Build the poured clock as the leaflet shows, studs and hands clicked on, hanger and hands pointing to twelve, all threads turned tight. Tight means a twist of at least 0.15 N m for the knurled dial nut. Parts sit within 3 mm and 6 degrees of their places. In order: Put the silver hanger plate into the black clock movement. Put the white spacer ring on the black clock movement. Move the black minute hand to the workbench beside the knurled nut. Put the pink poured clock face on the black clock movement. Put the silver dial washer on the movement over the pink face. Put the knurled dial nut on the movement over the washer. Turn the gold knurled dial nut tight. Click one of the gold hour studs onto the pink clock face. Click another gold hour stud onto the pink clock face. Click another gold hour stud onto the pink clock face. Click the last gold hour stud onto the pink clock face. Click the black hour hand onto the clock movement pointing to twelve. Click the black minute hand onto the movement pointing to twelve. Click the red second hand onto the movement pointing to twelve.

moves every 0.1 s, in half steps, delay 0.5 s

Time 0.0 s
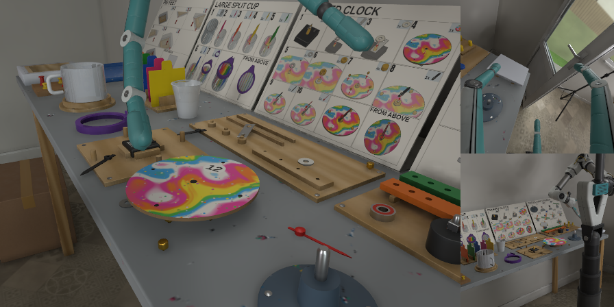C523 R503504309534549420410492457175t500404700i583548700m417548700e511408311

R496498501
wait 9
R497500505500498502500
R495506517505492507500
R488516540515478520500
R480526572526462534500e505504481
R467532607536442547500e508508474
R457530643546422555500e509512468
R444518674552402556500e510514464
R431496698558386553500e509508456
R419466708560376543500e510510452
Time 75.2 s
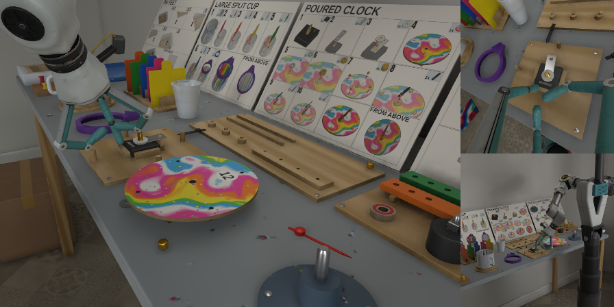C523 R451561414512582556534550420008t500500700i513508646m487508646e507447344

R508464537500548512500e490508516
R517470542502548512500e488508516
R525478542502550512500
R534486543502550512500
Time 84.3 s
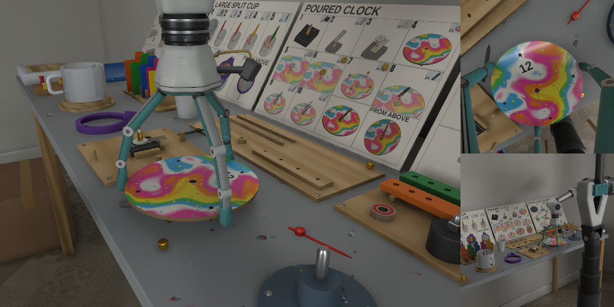C523 R489563371500600500447500415175t500393692i591553693m409553693e520455296

Rt500504503i496498503m503499503
Rt500501500i499500500m501500500
Rt500506502i493496503m507496503
Rt500503501i498499501m502499501
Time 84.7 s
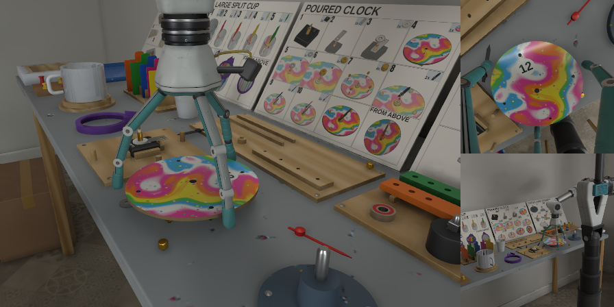C523 R489563371500600500447500415175t500392692i593554693m407553693e520455296

Rt500507503i493495503m508495504
Rt500513505i484491506m516491506
Rt500517506i479488507m521488507
Rt500515505i482490506m518489506
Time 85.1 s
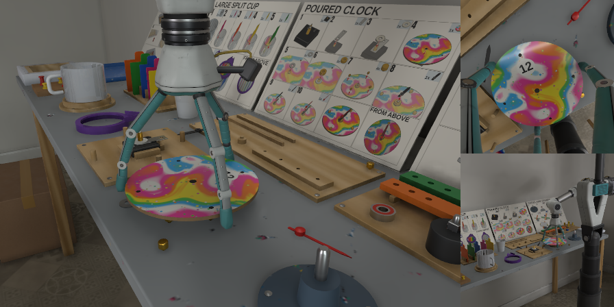C523 R489563371500600500447500415175t500398696i587550697m413550697e520455296

Rt500512504i485491505m515491505
R496496501t500509503i489493504m511493504
R494480503i490494504m510494504
R491462510500498500500t500508503
R477446534500496500500i491495504m509494504
R460442561500492500500t500507502e499474557
R442450591500490500500i492495503m508494503e493480594
R431464609500488500500t500505502i493495503m507495503
R424478618500488500500
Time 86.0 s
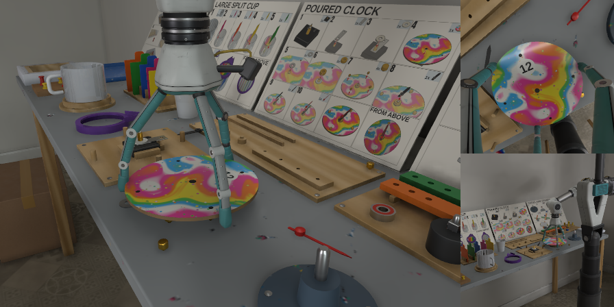C523 R489562371500600500447500415175t500399697i586550697m414550697e520454296

R423488620500486500500t500508503i490494504m510494504
R422494618500486500500i491495503
R422498618500488500500t500506502i493496503m508495503
R427500611502488500500t500505502m507496503
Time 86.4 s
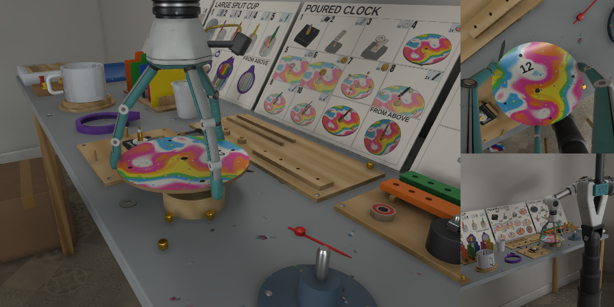C523 R484554380500600500451500413175t500399697i586550697m413550697e519451308

R434502600502490500500i494496503
R447506582i494496502m506496502
R457508560t500504501m505496502
R474514537i496497501m504497502
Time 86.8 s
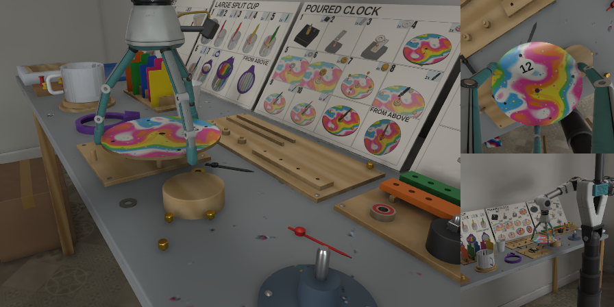C523 R472552398500600500457500410175t500399697i586550697m413550697e514453329

R485516519i495497502m506496503e489506518
R493516507t500509503i490494504m512494504
R496516503t500512504i486492505m515491505
R498510500i485491505
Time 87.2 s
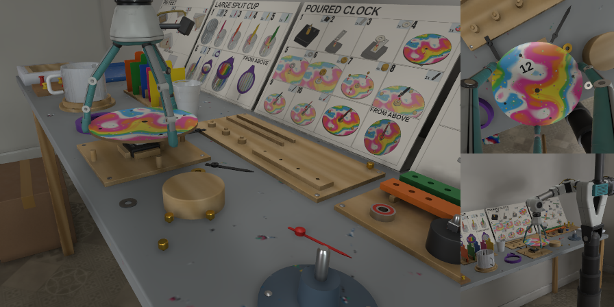C523 R463553413500600500461500408175t500399697i586550697m413550697e507456342

Rt500512504i484491505m515491505
Rt500513505i483490506m516490506
Rm517490506
Ri483490506m517489506
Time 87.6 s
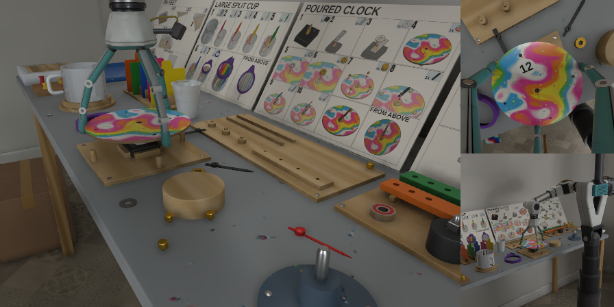C523 R461556417500600500462500408175t500399696i586550697m414550697e505457345

Rt500512503i485491505m515491505
Rt500509502i489494504m511493504
R496500501t500507502i490494504m510494504
R496504501500498500500t500510504i486492505m514491505
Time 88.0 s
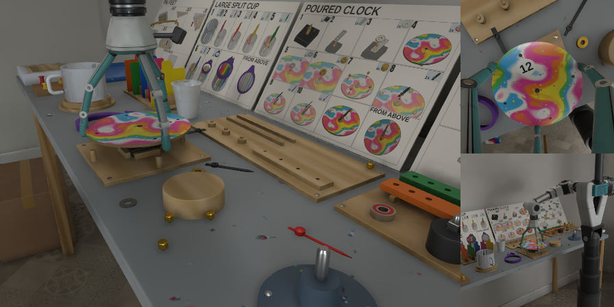C523 R461557417500600500462500408175t500400697i586550697m414550697e505458345

R496508501t500515505i480488507m520488507
R496510501
R496510501t500514504i482489506m518489506
R496510501t500512504i484491506m516490506
R496512501i485491505m515491505
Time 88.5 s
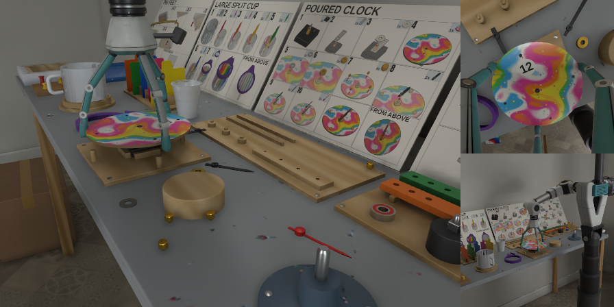C523 R461557417500600500462500408175t500400696i586550697m413550697e505458345

R498512500t500511504
R498512500t500510503i486491505
R498510500m514491505
R498510500i487492505
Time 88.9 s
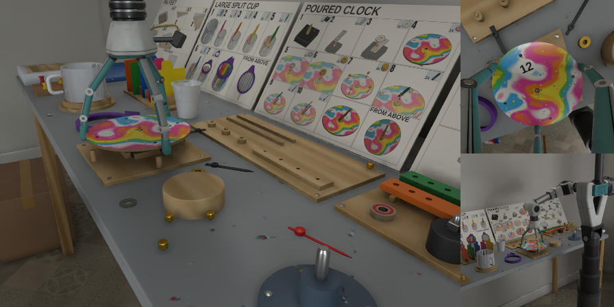C523 R461559417500600500462500407175t500400697i585550697m414550697e505459345

R496510501t500511504i486492505m515491505
Rt500513504i484491505m517490506
R496504501
hold
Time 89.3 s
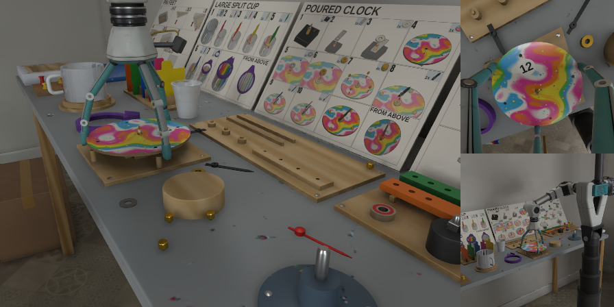C523 R461562417500600500462500407175t500400696i586550697m414550697e505460345

R498500500i482490506m518489506
Rt500515505i480489507m519488507
Rm520488507
Rt500511504i485491505m515491505
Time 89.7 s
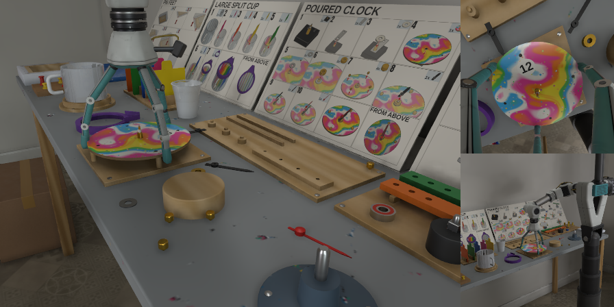C523 R461563417500600500462500407175t500400696i586550697m414550697e504461346

Rt500504501i495497502m505497502
Rt500499500i501500500m500500499
Rt500499499i501501499m499501499
Rt500498499i501501499m499501499
Rt500498498i502501498m498501499
Rt500494496i506503496m494503496
Rt500493495i508504494m493504494
Rt500494496i507503495m494503495
Rt500496498i504502497
Rm498501499
hold
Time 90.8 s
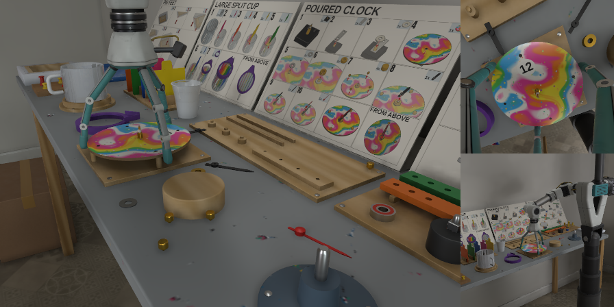C523 R461563417500600500462500407175t500396694i589552695m411552695e504461346

hold
R497480496
R498462490
R499450472
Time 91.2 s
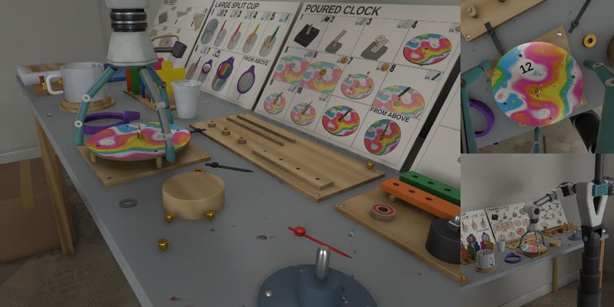C523 R461563417500600500462500407175t500388689i597556689m403556689e504461346

R502454453
R503468445
R502482449
R500490465
hold
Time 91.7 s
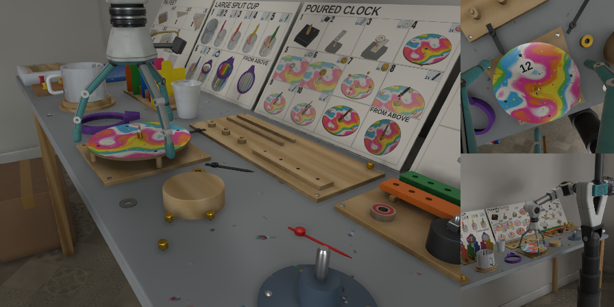C523 R461560416500600500462500407175t500388689i597556689m403556689e505460345

hold
hold
hold
hold
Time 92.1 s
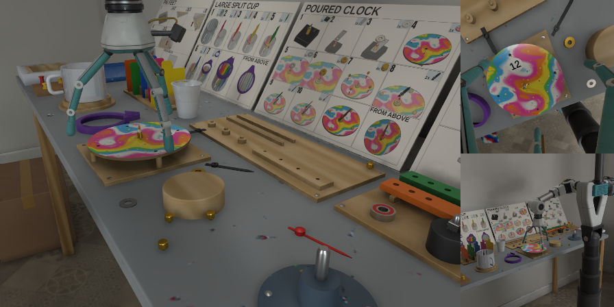C523 R461555408500600501462501407175t500388689i597556689m403556689e509456338

Rt500502502i498499502m502499502
Rt500507505i494496505m506496505
Rt500512508i490494508m510494508
Rt500512508i489494508m511494508
Rm508496505
Ri496498502
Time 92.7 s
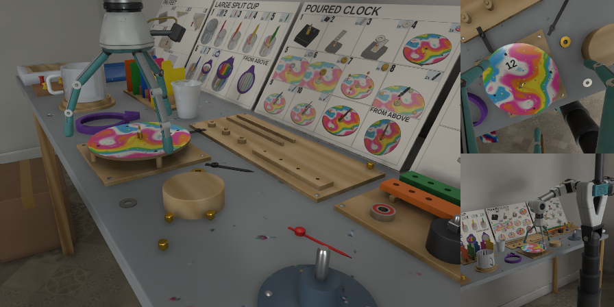C523 R461555407500600500462500407175t500388690i597556690m403556690e510456338

Rt500501500m501499501
hold
R498498498t500503500i498498500m503498500
R498492488502500498500t500509500i493496500m508495500
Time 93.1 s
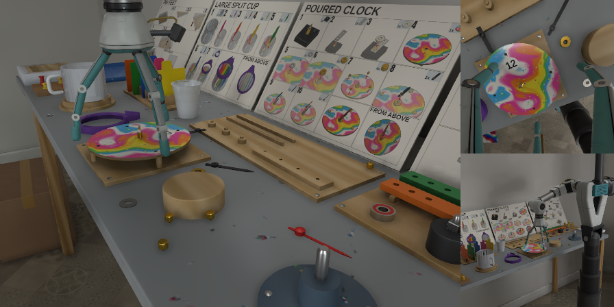C523 R461555407500600500462500407175t500402699i585549699m415549699e510456338

R498486478508500497500t500512500i489494500m510494500
R500484465517500493500t500511500i490494500m510494500
R499486460525500490500t500511500i490494500m510494500
R498490454530500487500t500511500i490494500m510494500
R498494452534500486500t500511500i490494500m510494500
R497496448534500486500t500511500i490494500m510494500
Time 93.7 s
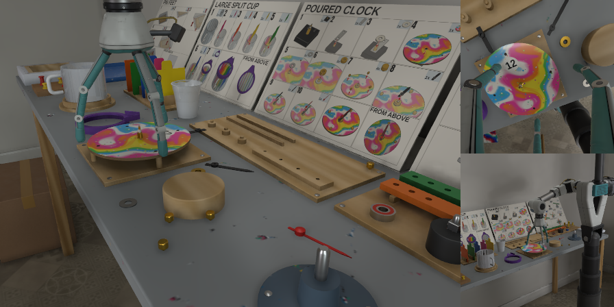C523 R461555406500600501462501407166t500411700i578545700m423544700e510455337

R498496441534498486500t500511500i490494500m510494500
R498498427532498487500t500511500i490494500m510494500e523498419
R500500415529500489500t500511500i490494500m510494500e521502409
R500504405519500493500t500511500i490494500m510494500
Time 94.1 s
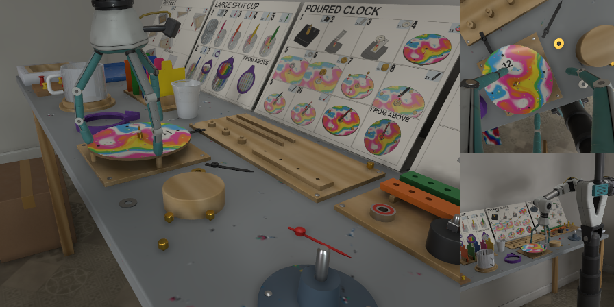C523 R462553401505599513463514408134t500426700i563536700m437536700e514452328

R504512400508500497500t500511500i489494500m510494500
R503524410492500503500t500512497i489494494m511494493
R506534424479500508500t500512486i489494483m511494483
R504540449469500511500t500512475i490494471m510494472
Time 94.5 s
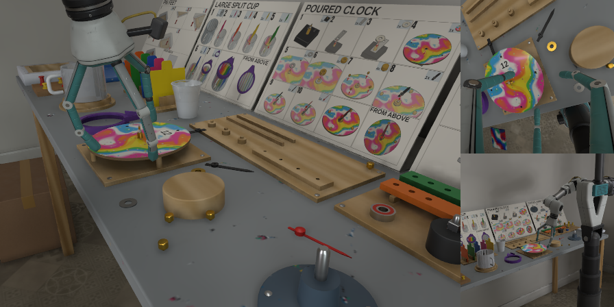C523 R463553393512594531465533412103t500441700i550529700m450528700e518452316

R503540467465500512500t500511474i491495477m509495477e500494510
R503540483463500512500t500511484i492496487m508496487e498496527
R503538491464500514500t500510494i492496497m508496497e496496535
R500536500464500514500t500503498i497498498m503498498e494506539
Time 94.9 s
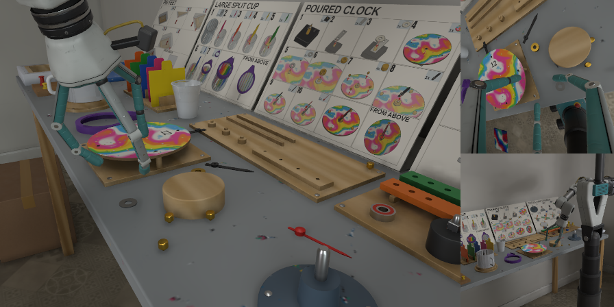C523 R464554380514592536466539414074t500455699i537521698m463521698e520453306

R500536502466500514500t500506497i493496497m507496497
R499536504473500511500t500501500i499499500m501499500
R498534502t500505499i495497499m505497499
R498524500t500500501i501501501m499501501
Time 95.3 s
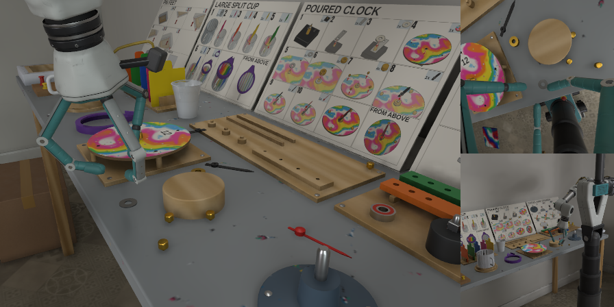C523 R465561372508598520464522409041t500472669i523513668m477513668e520453306

R498514500t500500501i501501501m499501501
hold
hold
hold
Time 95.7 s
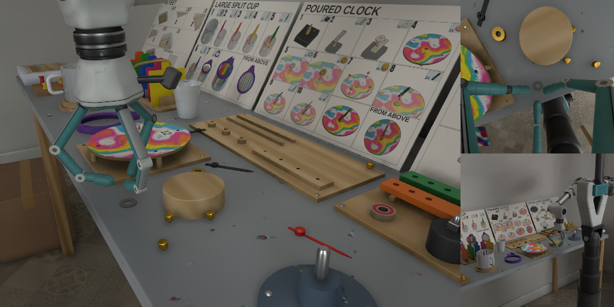C523 R464568371501600501463501407027t500479667i516509666m484509667e518456313

hold
R498506500
R500512500
R502518502
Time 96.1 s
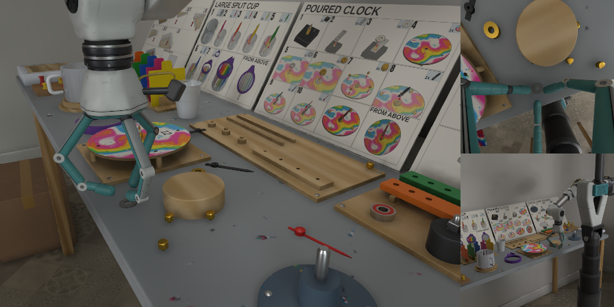C523 R464570370500600499463499407027t500480667i517510667m483510667e518457314

R502518502
R500516502
R498514500
hold
hold
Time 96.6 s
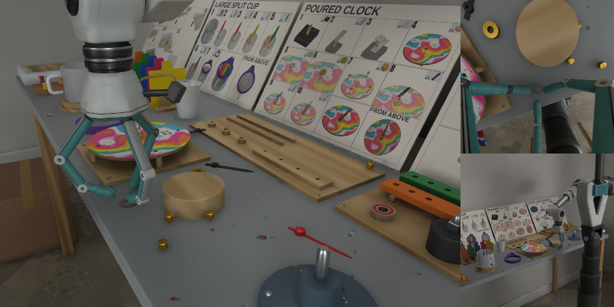C523 R465572370500600500463500407027t500480668i517510667m483510667e518458314

hold
Rt500502500i498498500m502498500
Rt500504500i496497500m504497500
hold
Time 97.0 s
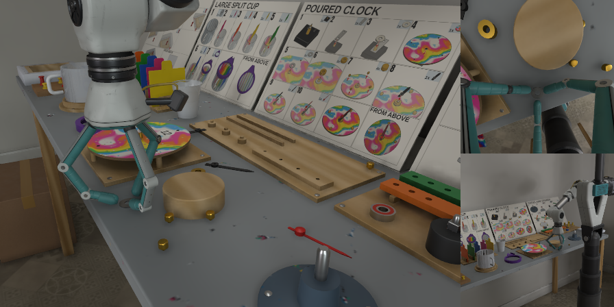C523 R465574371500600499463499407027t500480667i517510667m483510667e518460314

Rt500504501i496498500m504498500
Rt500504501i499500500m501500500
Rt500504501
Rt500501499i497498498m503498498
R498500498t500502498i494496496m506495496
